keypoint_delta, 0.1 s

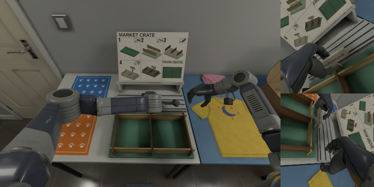R 297 570 413, 0 100 0, -88 0 48, 47, tips 15 16 125, 21 78 126, 4 78 125, -13 78 121, -27 81 109. L 60 608 421, -2 100 6, -2 6 -100, 24, tips 15 -28 124, 24 -66 125, 6 -66 126, -10 -40 66, -22 -39 59. Base. Head 0 50. Camera 727, 0 77 64, 100 0 0

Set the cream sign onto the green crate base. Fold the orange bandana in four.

R499500500513500491487500507t500492500i500507500m500508500r500508500l500505500 L500481500499503465501498536t500519500i500481500m500481500r500500500l500500500 B500500500
